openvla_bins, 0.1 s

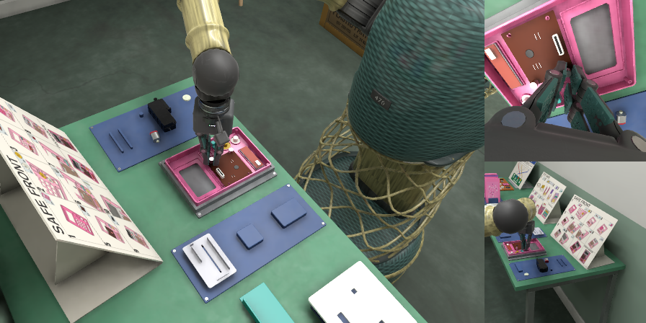R -68 -21 986, -8 62 78, -100 -8 -4, 9. Camera 799, 8 -62 -78

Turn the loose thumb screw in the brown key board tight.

128 128 127 127 128 128 44
